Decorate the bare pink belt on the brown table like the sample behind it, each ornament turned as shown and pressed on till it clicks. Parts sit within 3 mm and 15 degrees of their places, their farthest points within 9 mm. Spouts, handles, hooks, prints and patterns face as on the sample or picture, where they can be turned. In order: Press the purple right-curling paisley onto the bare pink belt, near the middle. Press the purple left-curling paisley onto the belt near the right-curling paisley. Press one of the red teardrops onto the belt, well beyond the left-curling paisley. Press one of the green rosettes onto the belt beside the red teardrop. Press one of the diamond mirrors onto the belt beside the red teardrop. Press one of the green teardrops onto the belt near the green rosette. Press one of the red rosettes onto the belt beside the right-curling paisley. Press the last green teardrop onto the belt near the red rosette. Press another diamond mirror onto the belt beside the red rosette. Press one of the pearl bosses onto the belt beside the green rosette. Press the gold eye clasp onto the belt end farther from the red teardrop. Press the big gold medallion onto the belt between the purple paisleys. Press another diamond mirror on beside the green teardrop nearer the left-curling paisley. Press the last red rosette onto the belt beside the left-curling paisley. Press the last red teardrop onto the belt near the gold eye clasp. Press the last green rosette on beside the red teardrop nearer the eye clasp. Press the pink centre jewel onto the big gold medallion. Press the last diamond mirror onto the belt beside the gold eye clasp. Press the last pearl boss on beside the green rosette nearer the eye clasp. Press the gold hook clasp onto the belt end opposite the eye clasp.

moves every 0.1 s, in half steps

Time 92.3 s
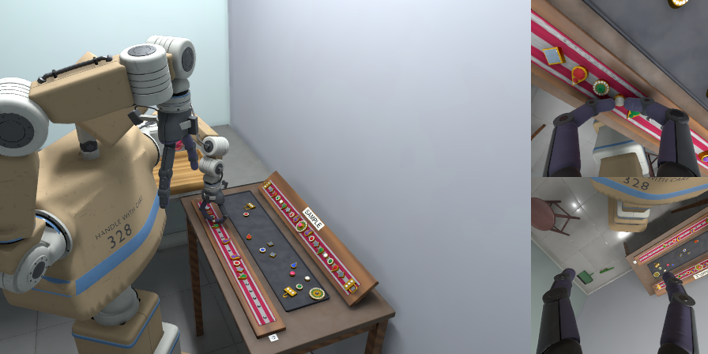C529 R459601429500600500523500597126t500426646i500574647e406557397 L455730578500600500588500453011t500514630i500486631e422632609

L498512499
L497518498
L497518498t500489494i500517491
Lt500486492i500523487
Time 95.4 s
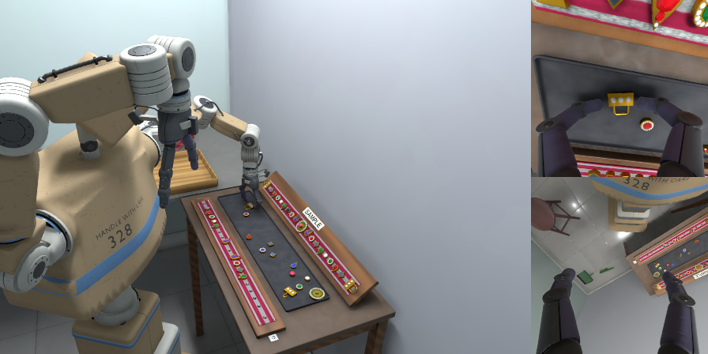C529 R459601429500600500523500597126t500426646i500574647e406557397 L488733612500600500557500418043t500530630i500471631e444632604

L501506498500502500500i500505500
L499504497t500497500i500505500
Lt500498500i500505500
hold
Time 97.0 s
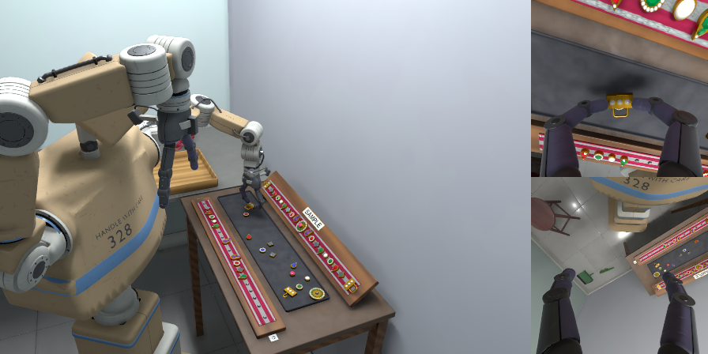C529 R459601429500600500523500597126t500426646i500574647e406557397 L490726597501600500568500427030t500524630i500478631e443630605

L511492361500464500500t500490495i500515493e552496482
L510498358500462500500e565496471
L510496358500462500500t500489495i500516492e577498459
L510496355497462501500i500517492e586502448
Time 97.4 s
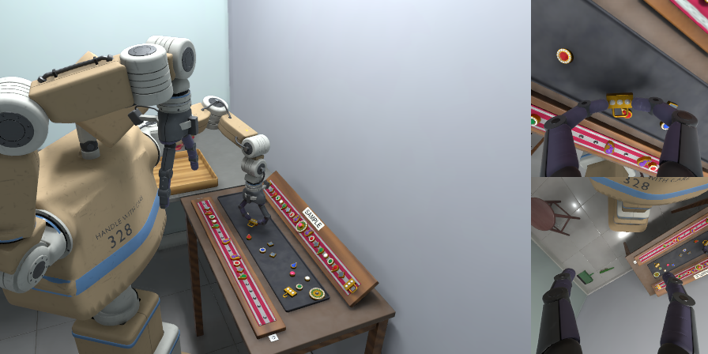C529 R459601429500600500523500597126t500426646i500574647e406557397 L493725568501600501584500446030t500524631i500478631e455630599

L509496353497460501500e592504433
L510498355498460499500i500516492e592506421
L509498357498462499500
L510498358497462501500
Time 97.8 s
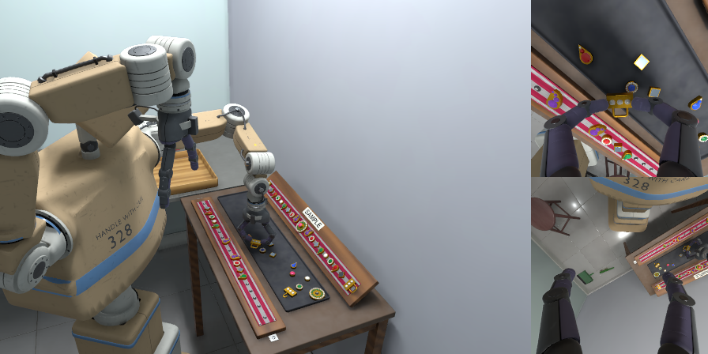C529 R459601429500600500523500597126t500426646i500574647e406557397 L495726537501600501596500471030t500524631i500478631e474631583

L510496358497462501500t500490495i500515493
L510496358500462500500e565504376
L511496354498460499500e557496362
L511496356498462499500e539496368
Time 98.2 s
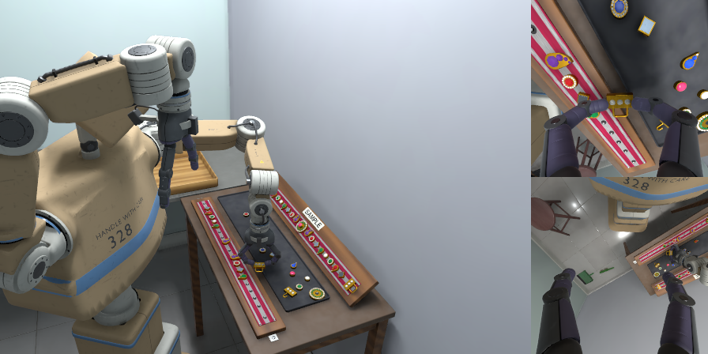C529 R459601429500600500523500597126t500426646i500574647e406557397 L498726508500600500600500498030t500524631i500478631e487632558

L509496357498462499500
L509496360500462500500e511502361
L509496360498462499500e499498358
L510498367498466499500e485502366
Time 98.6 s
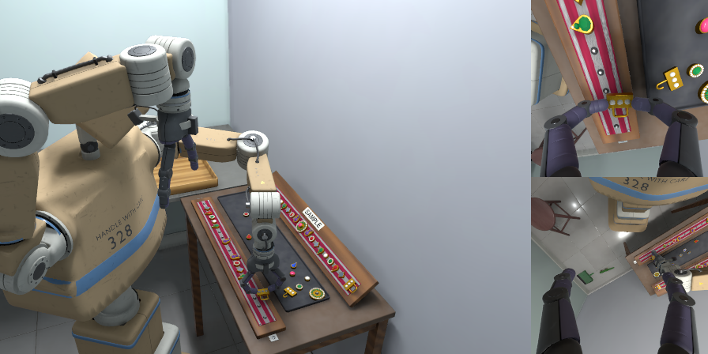C529 R459601429500600500523500597126t500426646i500574647e406557397 L500726479500600500597500525030t500524631i500478631e490632528

L508500387498472499500
L504502421499480497500
L501504454499488497500
L501502482498494499500
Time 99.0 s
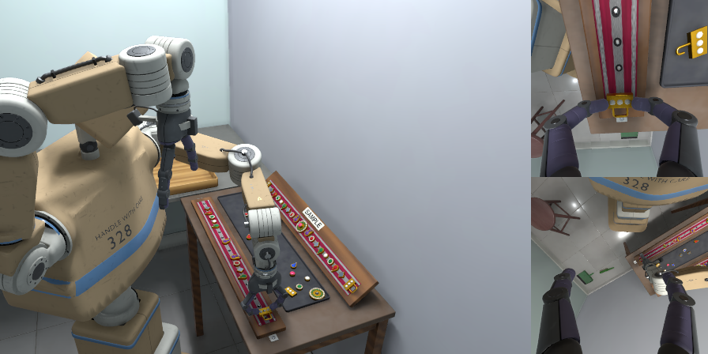C529 R459601428500600500523500597126t500426646i500574647e406557397 L501727464500600500593500537030t500524631i500478631e486634510

L500502496
hold
hold
hold
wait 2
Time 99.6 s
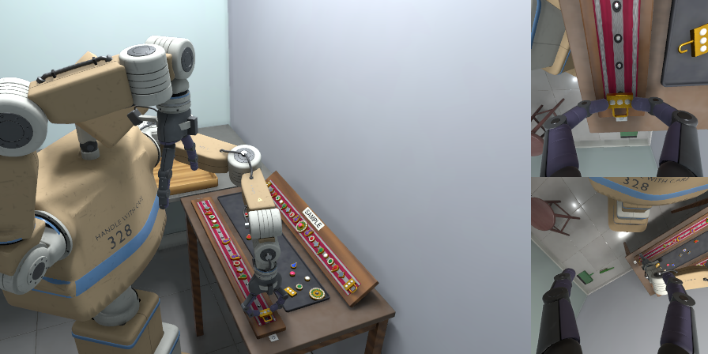C529 R459601429500600500523500597126t500426646i500574647e406557397 L502727464500600500593500538030t500524631i500478631e486635509

L498498503
hold
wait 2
L498502503
L498506503
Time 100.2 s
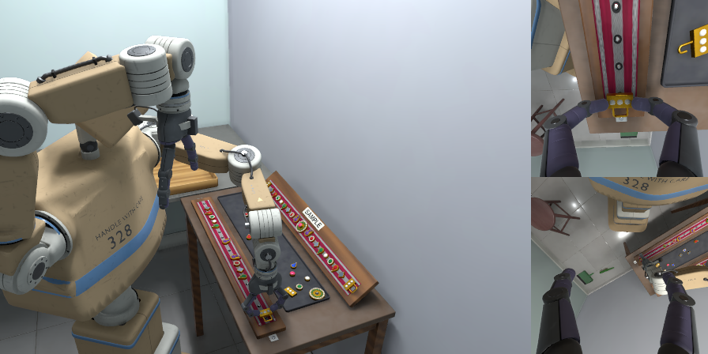C529 R459601429500600500523500597126t500426646i500574647e406557397 L502728464500600500593500538030t500524631i500478631e486635510

L499510502
L499510502
L497508501
L497508501
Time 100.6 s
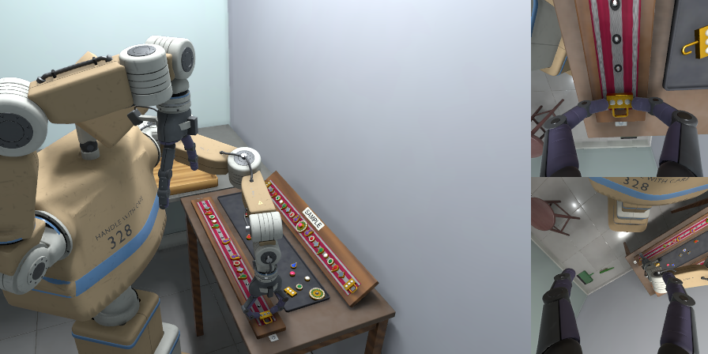C529 R459601429500600500523500597126t500426646i500574647e406557397 L502730464500600500593500538030t500524631i500478631e485636509

L499514502
L499518502
hold
L496514502t500487495i500521491
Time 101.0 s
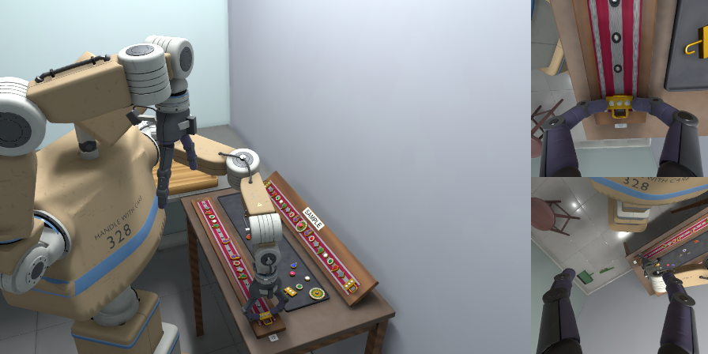C529 R458601429500600500523500597126t500426646i500574647e406557397 L502731464500600500593500538031t500524629i500477629e485637509

L496514502t500484493i500525488
Lt500483493i500527487
L496512502t500487495i500522491
L496504502t500495499i500508498
L497494501t500501500i500499500
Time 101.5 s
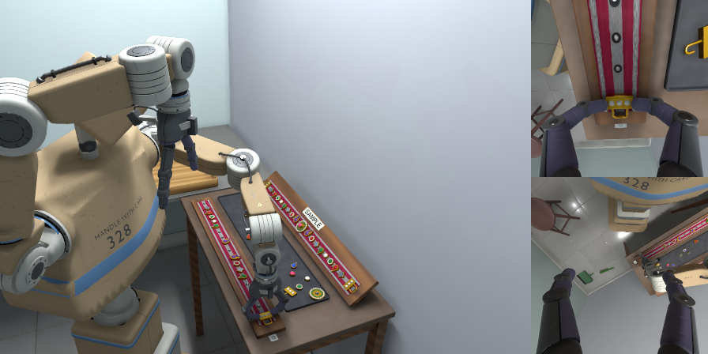C529 R459601429500600500523500597126t500426646i500574647e406557397 L502731464500600500593500538031t500524629i500477629e485637509

L499486502t500504500i500497500
L499476502t500506500i500495500
L496460502t500505500i500495500e505470503
L496450502i500496501e505456503
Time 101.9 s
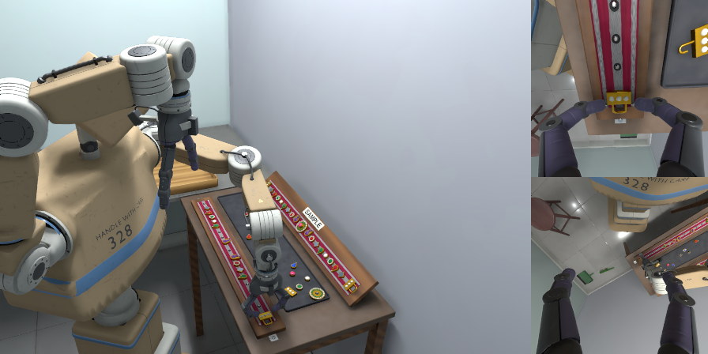C529 R459601429500600500523500597126t500426646i500574647e406557397 L502727464500600500593500538039t500529629i500473629e486634510

L496456502t500501501
L497470501t500501501i500498501
hold
hold
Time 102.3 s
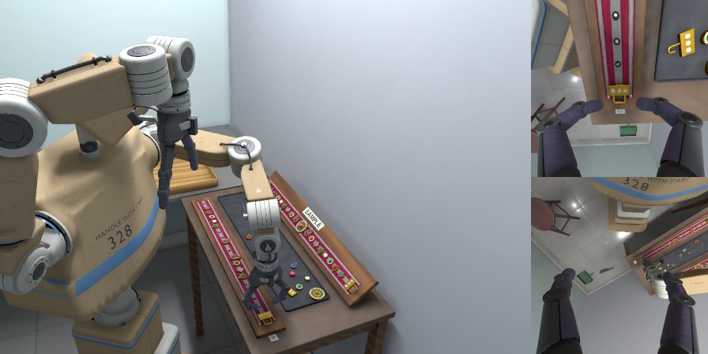C529 R459601429500600500523500597126t500426646i500574647e406557397 L502721464500600500593500538043t500530630i500471630e487629511

hold
hold
L497496501 B501499500
B505493504
B512483512
